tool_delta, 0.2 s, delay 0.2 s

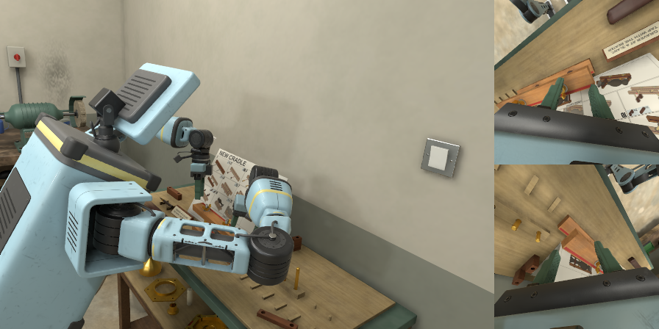R 27 558 1064, -22 95 25, -98 -20 -10, 63. L -140 544 1302, 2 98 -19, 10 18 98, 46. Base. Camera 1487, 2 30 95, 100 -7 0

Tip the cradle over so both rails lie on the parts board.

R507496494498500535500 L510517500510496469500
